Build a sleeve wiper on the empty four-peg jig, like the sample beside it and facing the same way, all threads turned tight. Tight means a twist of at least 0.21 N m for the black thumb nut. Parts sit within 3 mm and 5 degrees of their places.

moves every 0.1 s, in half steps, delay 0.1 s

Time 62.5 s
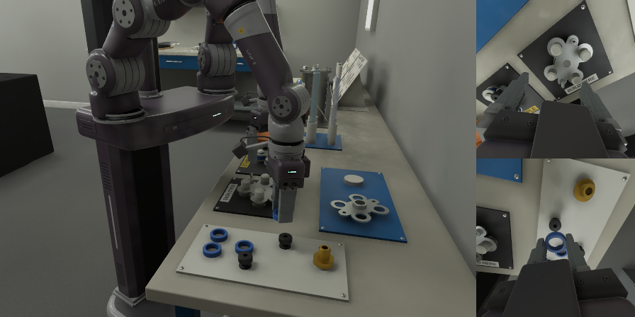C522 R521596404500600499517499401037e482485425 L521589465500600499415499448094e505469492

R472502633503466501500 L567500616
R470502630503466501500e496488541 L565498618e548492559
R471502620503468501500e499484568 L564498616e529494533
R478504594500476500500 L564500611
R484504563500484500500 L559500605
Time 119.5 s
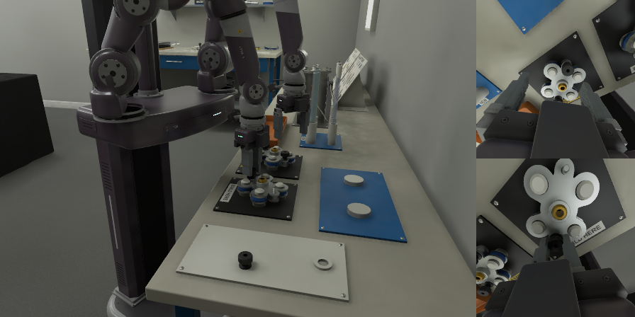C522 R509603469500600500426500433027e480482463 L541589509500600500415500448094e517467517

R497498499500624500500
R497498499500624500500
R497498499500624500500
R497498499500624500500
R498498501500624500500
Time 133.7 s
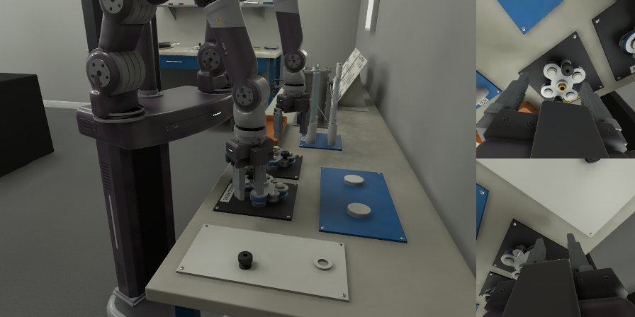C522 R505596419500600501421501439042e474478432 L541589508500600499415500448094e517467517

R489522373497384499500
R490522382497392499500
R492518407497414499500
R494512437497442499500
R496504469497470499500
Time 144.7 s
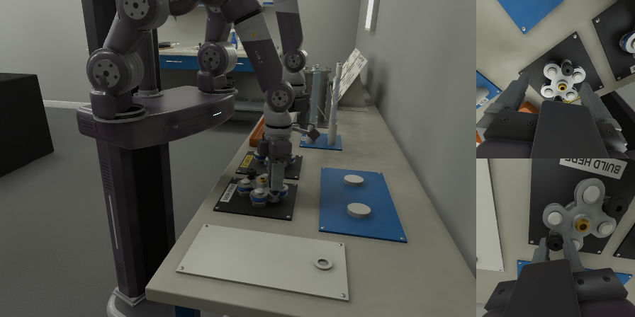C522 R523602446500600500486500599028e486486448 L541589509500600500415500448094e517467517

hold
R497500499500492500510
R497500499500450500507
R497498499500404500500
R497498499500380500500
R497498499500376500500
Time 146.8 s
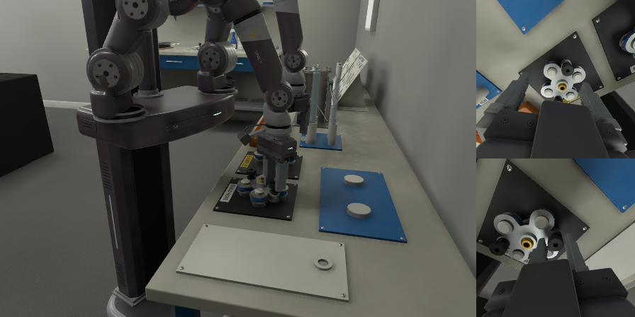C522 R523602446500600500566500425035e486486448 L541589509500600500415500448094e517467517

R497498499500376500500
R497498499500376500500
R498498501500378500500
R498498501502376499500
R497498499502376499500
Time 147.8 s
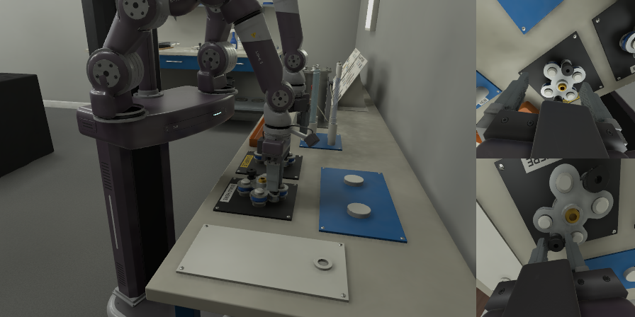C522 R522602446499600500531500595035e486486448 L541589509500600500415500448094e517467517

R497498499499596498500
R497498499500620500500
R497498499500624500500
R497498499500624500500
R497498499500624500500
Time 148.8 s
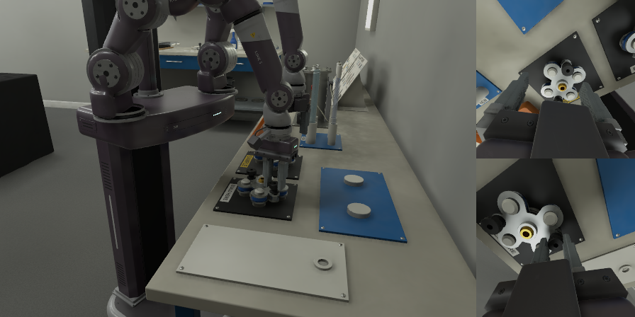C522 R523602446500600500580500440028e485486448 L541589509500600500415500448094e517467517

R497498499500624500500
R497498499500624500500
R497498499500624500500
R497498499500624500500
R497498499498624501500
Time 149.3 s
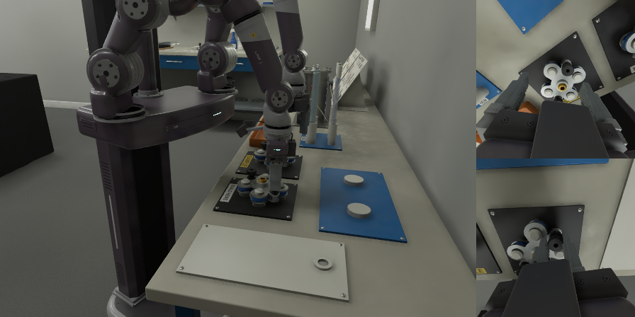C522 R523602446500600500480500402028e485486448 L541589509500600500415500448094e517467517

R497498499498624501500
R497500499498624501500
R497500499500622500500
R497498499498622501500
R497498499498624501500
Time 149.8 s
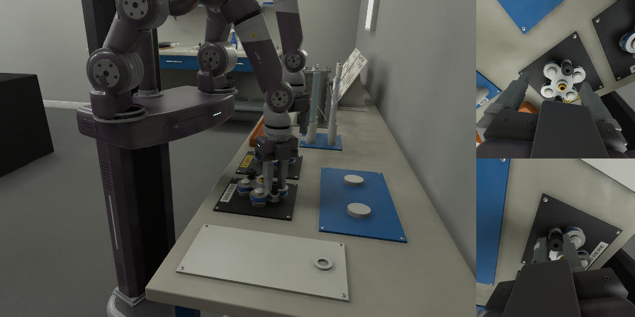C522 R523602446500600500403500475028e486486448 L541589509500600500415500448094e517467517

R497500499500624500500
R497500499500624500500
R497500499500624500500
R497500499500624500500
R497500499500616500500
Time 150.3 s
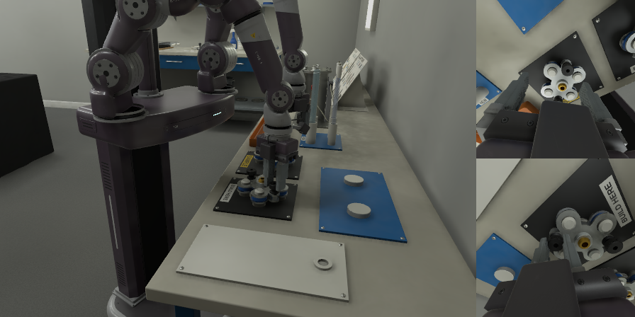C522 R523602446500600500436500577028e486486448 L541589509500600500415500448094e517467517

R497498499500574500500
R497498499500530500500
hold
hold
R497498499500448500510
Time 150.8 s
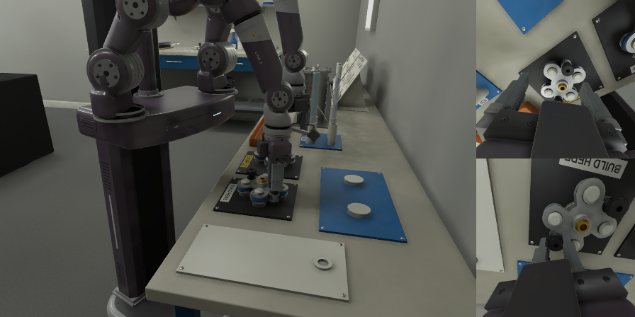C522 R523602446500600500486500599028e486486448 L541589509500600500415500448094e517467517

R497498499500400500508e507496500 Le498500501
R497498499500378500500
R497500499500376500500
R498500501500376500500
R498498501500376500500
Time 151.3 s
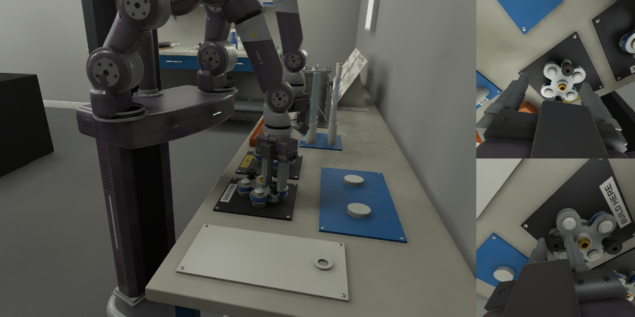C522 R522602446500600500419500559036e486486448 L541589508500600500415500448094e517467517

R497498499500376500500
R499498498500376500500
R499498498502376499500
R497498499501376502500
R497498499500376500500
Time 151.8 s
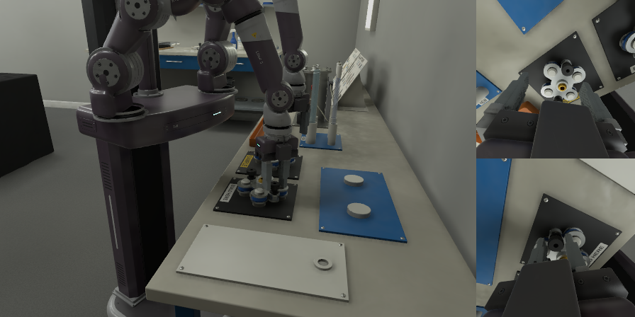C522 R523602446500600500412500453036e486486448 L541589509500600500415500448094e517467518

R498498501500376500500
R498498501500376500500
R498500501500378500500
R497500499500378500500
R497498499500376500500
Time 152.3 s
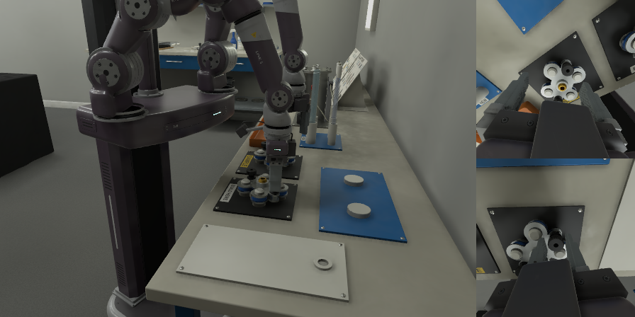C522 R523602446500600500504500400036e486486448 L541589509500600500415500448094e517467518

R497498499500376500500
R497498499500376500500
R497498499500376500500
R500498500500376500500
R500498500500376500500
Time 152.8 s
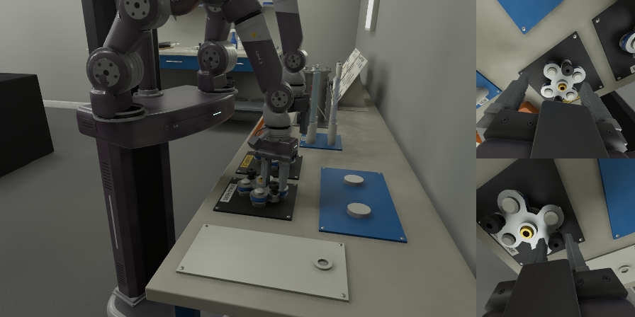C522 R522602446500600500592500461036e486485448 L541589509500600500415500448094e517467518

R497498499500376500500
R497498499500376500500
R497500499500376500500
R498500501502376499500
R498498501502384499500
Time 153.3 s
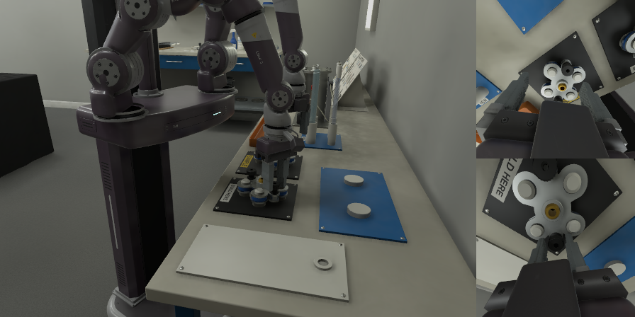C522 R523602446500600500575500566036e486486448 L541589509500600500415500448094e517467518

R497498499500428500500
R497498499500480500480
R497498499500546500500
R497498499500596500500
R497498499500620500500
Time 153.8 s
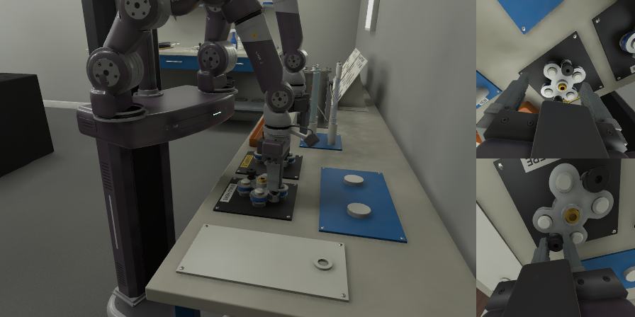C522 R523602446500600500542500591028e486486448 L541589509500600500415500448094e517467518

R497498499500624500500
R497498499500624500500
R497498499500624500500
R497498499498624501500
R497498499498624501500
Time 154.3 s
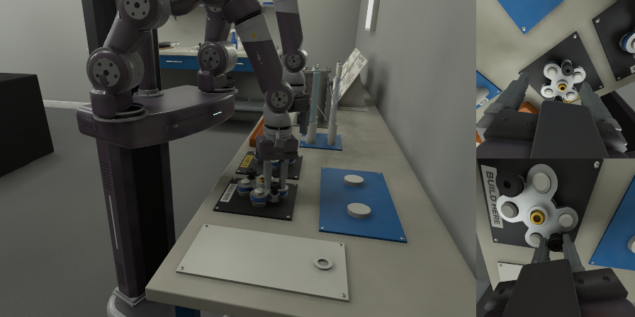C522 R523602446500600501600500503028e486486448 L541589509500600500415500448094e517467518

R497498499500624500500
R497498499500624500500
R497498499500624500500
R497498499500624500500
R497498499500624500500
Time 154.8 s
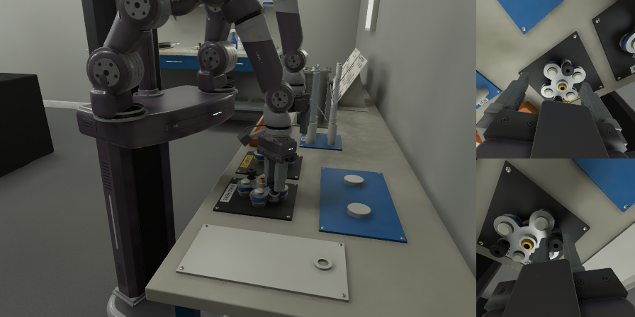C522 R523602446500600500546500411028e486486448 L541589509500600500415500448094e517467518

R497498499498624501500
R497498499498624501500
R497498499500624500500
R497498499500624500500
R497498499498622501500
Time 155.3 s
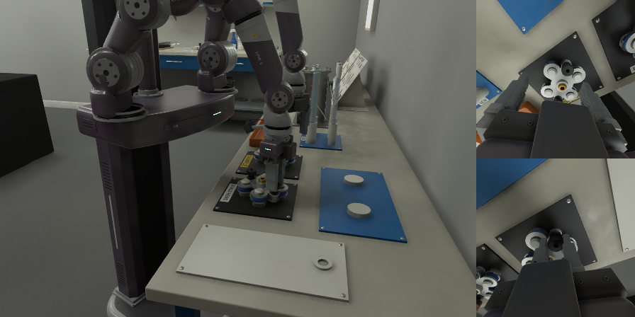C522 R523602446500600500440500420028e486486448 L541589508500600500415500448094e517467518

R497498499498624501500
R497498499500624500500
R497498499500624500500
R497498499500624500500
R497498499500624500500
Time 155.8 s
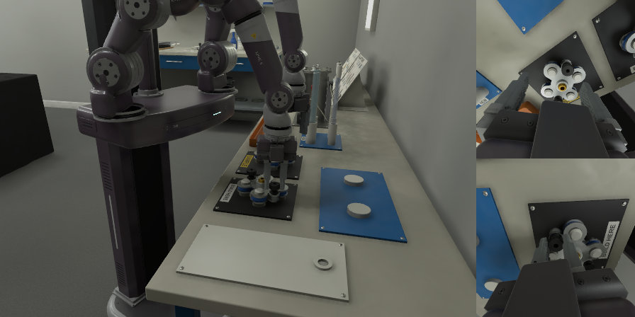C522 R523602446500600500402500520028e486486448 L541589509500600500415500448094e517467518

R497498499500624500500
R497498499500624500500
R497498499500616500500
R497498499500574500500
hold
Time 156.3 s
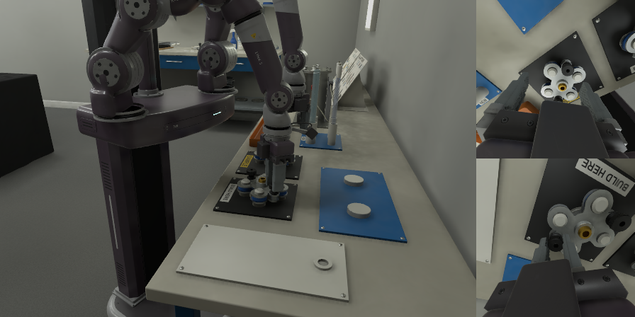C522 R522603446500600500474500596028e486486448 L541589509500600500415500448094e517467518

R497498499500504500500
hold
R497498499500492500510
R497498499500450500508
R499498498500404500500
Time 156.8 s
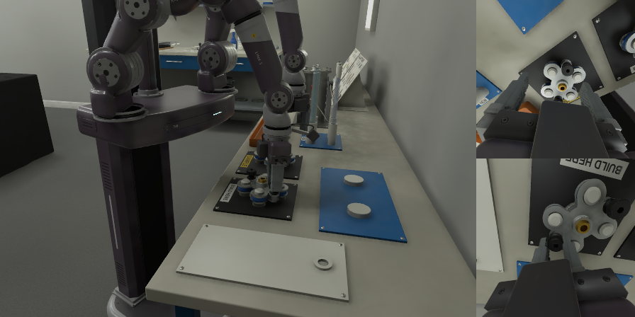C522 R522603446500600500484500599035e486486448 L541589509500600500415500448094e517467518

R500498500500382500500
R498498501500378500500
R498500501500376500500
R497500499500376500500
R497498499500376500500
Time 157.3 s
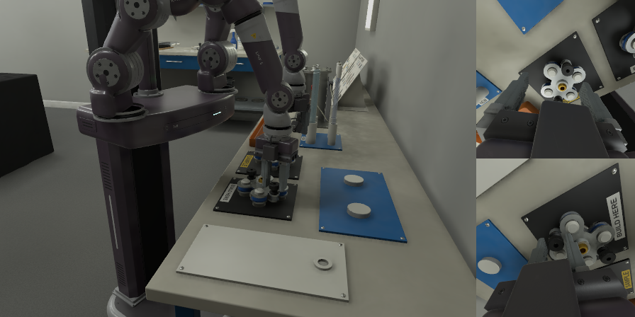C522 R523603446500600500408500540036e486486448 L541589509500600500415500448094e517467518

R497498499500376500500
R497498499500376500500
R497498499501376502500
R497498499501376502500
R500498500500376500500
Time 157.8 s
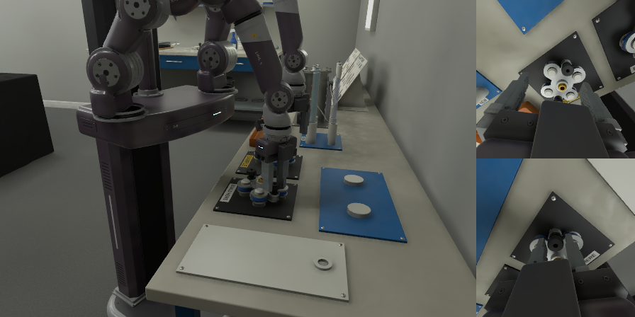C522 R522603446500600500425500434036e486486448 L541589509500600500415500448094e517467518

R498498501500376500500
R497498499500378500500
R497500499500376500500
R497500499502376499500
R498498501500376500500
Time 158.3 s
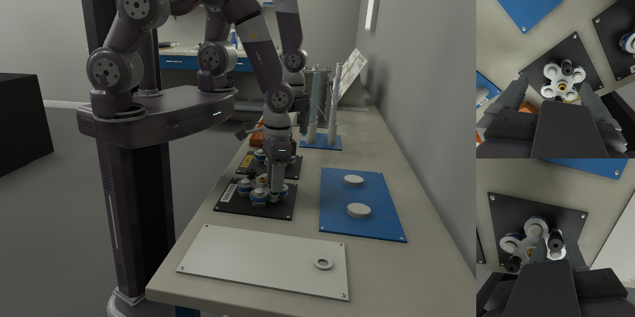C522 R522603446500600500526500404036e486486448 L541589509500600500415500448094e517467518

R498498501500376500500
R500498500500376500500
R499498498500376500500
R497498499500376500500
R497498499500376500500
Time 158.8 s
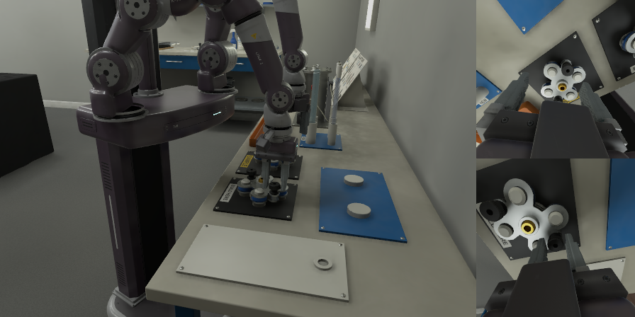C522 R523603446500600500598500483036e486486448 L541589509500600500415500448094e517467518

R497498499500376500500
R497498499502378499500
R497498499502376499500
R497498499500384500500
R498500501500426500500
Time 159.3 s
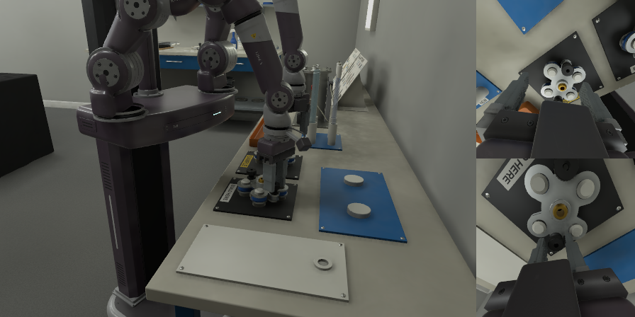C522 R522602445500600500558500581036e486486448 L541589509500600500415500448094e517467518

R498500501500480500480
R497498499500546500500
R497498499500596500500
R497498499500620500500
R497498499500624500500
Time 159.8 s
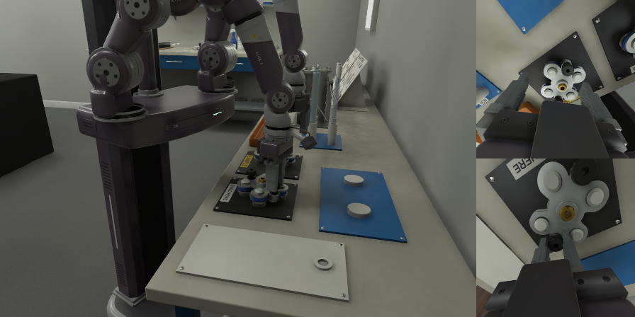C522 R523603446500600500560500580027e486486448 L541589509500600500415500448094e517467518

R497498499500624500500
R497498499500624500500
R497498499498624501500
R497498499498624501500
R497498499498624501500
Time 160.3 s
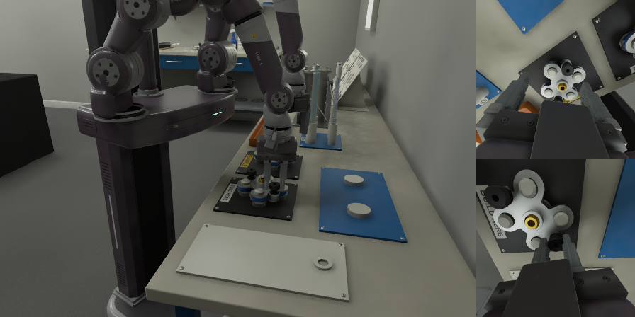C522 R523603446500600500598500481027e486486448 L541589509500600500415500448094e517467518

R497498499500624500500
R497498499500624500500
R497498499500624500500
R497498499498624501500
R497498499498624501500
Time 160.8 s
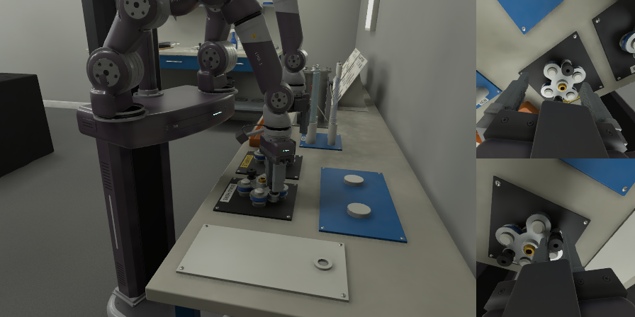C522 R523603446500600500525500403027e486486448 L541589509500600500415500448094e517467518

R497498499500624500500
R497498499500624500500
R497498499498624501500
R497498499498622501500
R497498499500622500500
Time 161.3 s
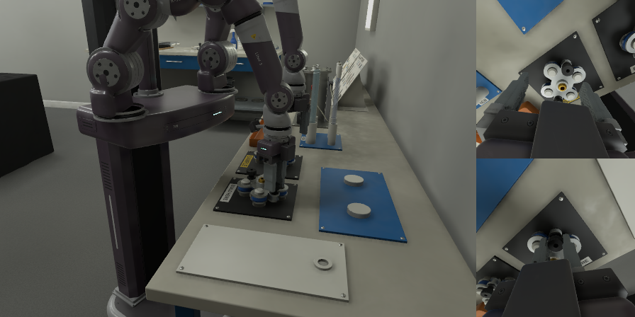C522 R523603446500600500423500436027e486486448 L541589509500600500415500448094e517467518

R497498499500624500500
R497498499498624501500
R497498499498624501500
R497498499500624500500
R497498499500624500500
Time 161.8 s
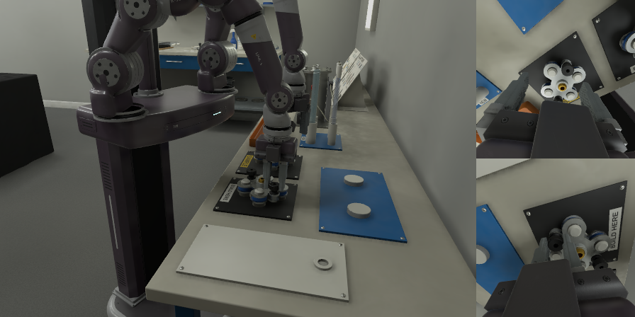C522 R523603446500600500409500541027e486486448 L541589509500600500415500448094e517467518

R497498499500624500500
R497498499500616500500
R497498499500574500500
R497498499500528500500
hold
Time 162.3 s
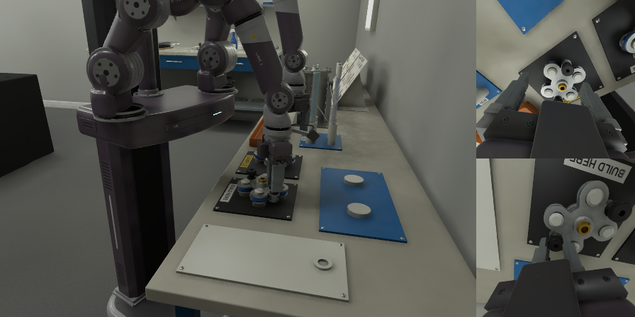C522 R523603446500600500484500599027e486486448 L541589509500600500415500448094e517467518

hold
R497498499500452500510
R497498499500402500508
R497498499500378500500
R497498499500378500500
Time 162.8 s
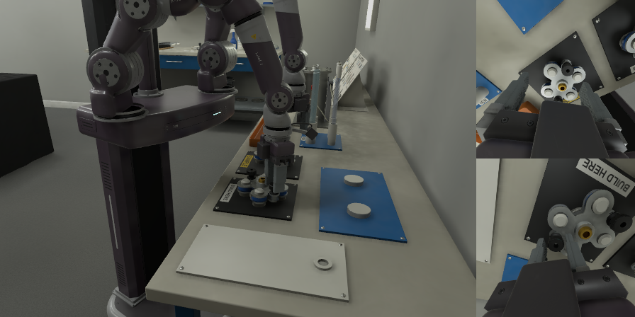C522 R523603446500600500454500589035e486486448 L541589509500600500415500448094e517467518

R497498499500378500500
R498498501501378502500
R498498501501378502500
R499498498500378500500
R499500498502378499500
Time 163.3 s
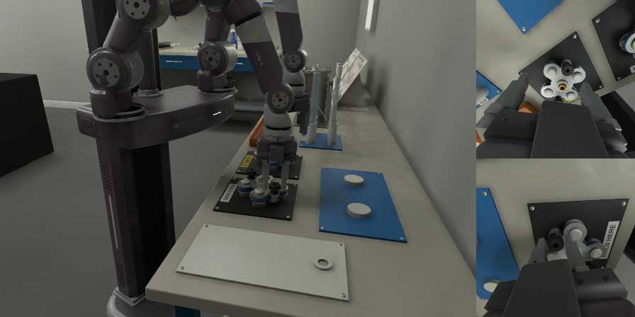C522 R522603446499600500400499498035e486486448 L541589509500600500415500448094e517467518

R497500499502378499500
R497498499500378500500
R498498501500378500500
R498498501500378500500
R497498499500378500500
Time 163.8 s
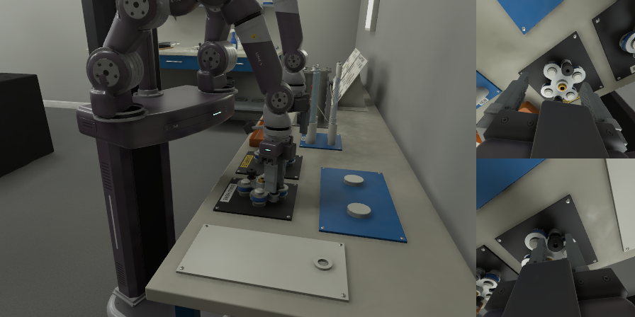C522 R523603446500600500457500409035e486486448 L541589508500600500415500448094e517467518

R497498499500378500500
R497498499500376500500
R498498501500378500500
R498498501500386500500
R497500499500426500500
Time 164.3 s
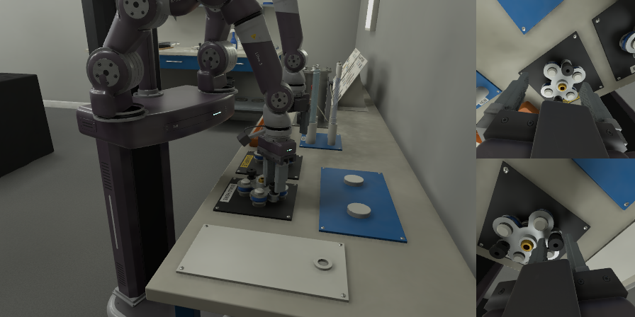C522 R522603446500600500562500422035e486486448 L541589508500600500415500448094e517467518

R497500499500480500480
R499498498500544500500
R500498500500594500500
R497498499499618498500
R497498499499622498500
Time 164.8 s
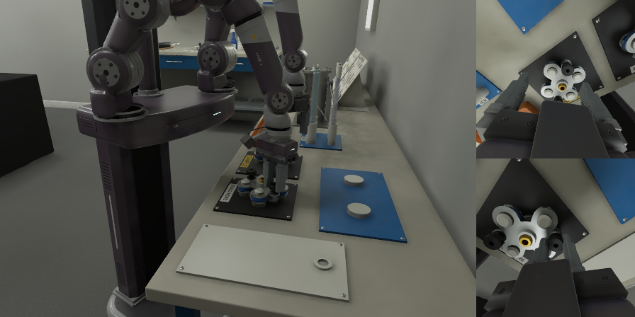C522 R523603446500600500562500421028e486487448 L541589509500600500415500448094e517467518

R497498499500622500500
R497498499500620500500
R497498499500620500500
R497498499500622500500
R497498499500622500500
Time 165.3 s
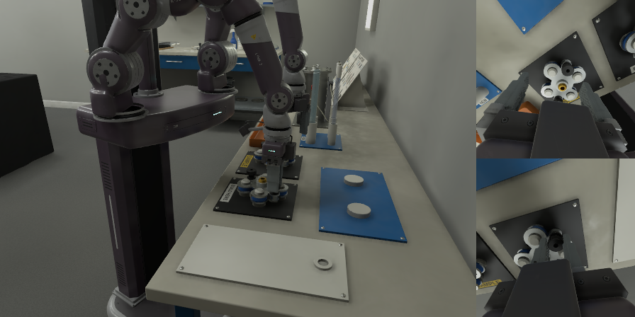C522 R523603446500600500458500409028e486486448 L541589509500600500415500448094e517467518

R497498499498620501500
R497498499498620501500
R499498498500622500500
R497498499500624500500
R497498499500624500500
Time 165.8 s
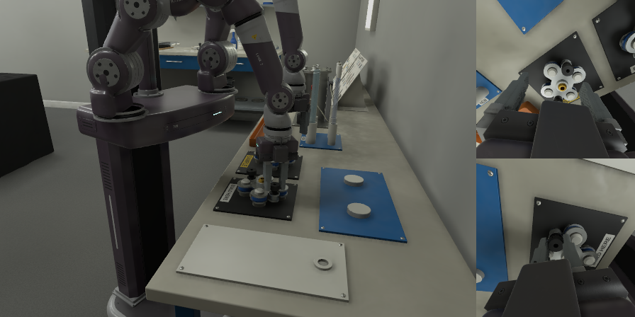C522 R523603446500600500400500495029e486487448 L541589509500600500415500448094e517467518

R497498499498624501500
R497498499498616501500
R498498501500582500500
R498498501500542500500
R497498499500516500500
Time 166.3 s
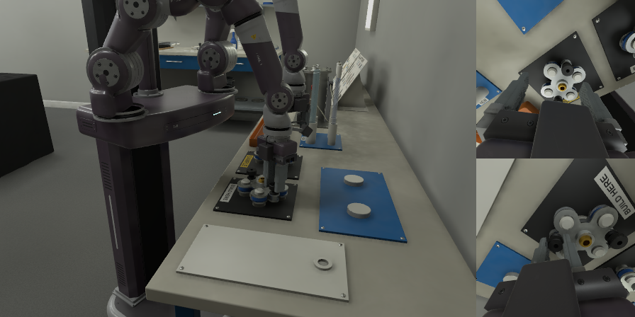C522 R523603446500600500441500580028e486487448 L541589509500600500415500448094e517467518

hold
R497498499500504500500
hold
hold
R497498499500502500510
R497498499500502500508
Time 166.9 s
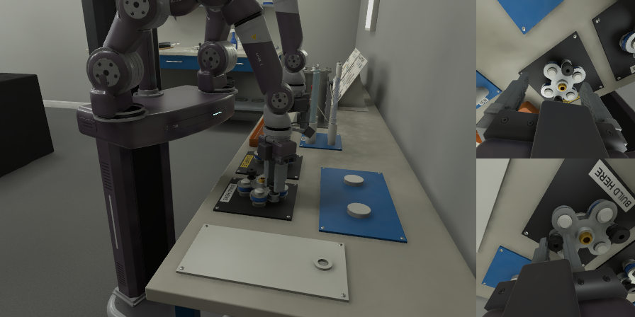C522 R523603446500600500446500584028e486487448 L541589509500600500415500448094e517467518

hold
hold
R497496499
R497480499
R498460501
R498428501
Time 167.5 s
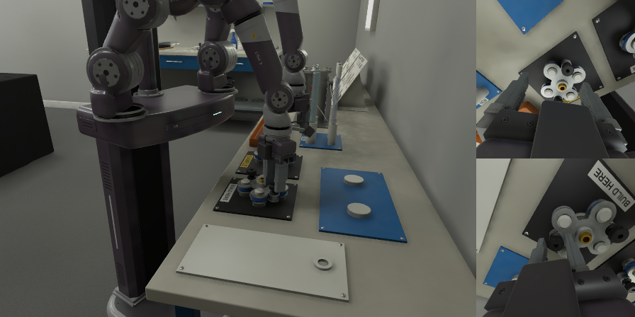C522 R522602446500600500447500585036e485485448 L541589508500600500415500448094e517467518

R497402499
R486394493
R474406486
R465440483
R462476482
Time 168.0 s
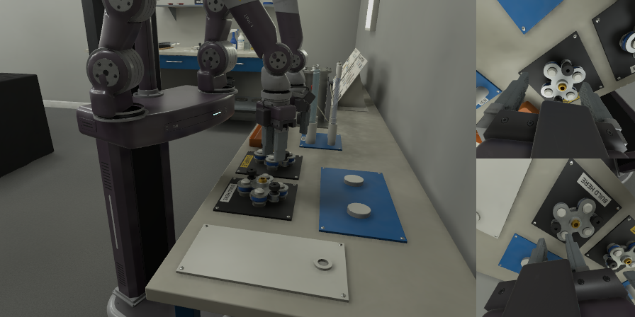C522 R520579444501600500447500585036e473471449 L541589509500600499415500448094e517467518

R475496488
R489500495
hold
hold
hold
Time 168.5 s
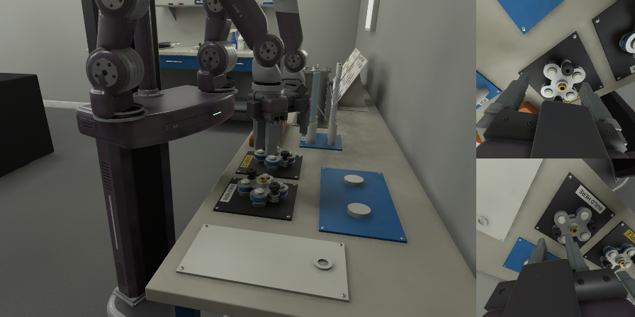C522 R515576442500600500447500585036e468468448 L541589508500600500415500448094e517467517

hold
hold
hold
hold
hold
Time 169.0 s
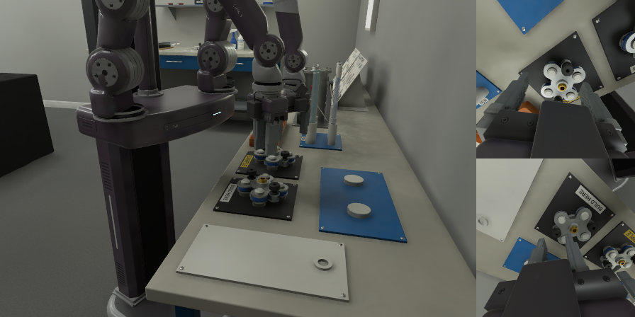C522 R515576442500600500447500585036e468468448 L541589508500600500415500448094e517467517

hold
hold
hold
hold
hold
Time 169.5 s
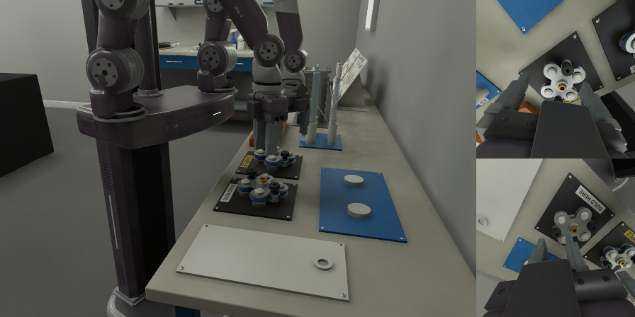C522 R515576442500600500447500585036e468468448 L541589508500600500415500448094e517467517

done
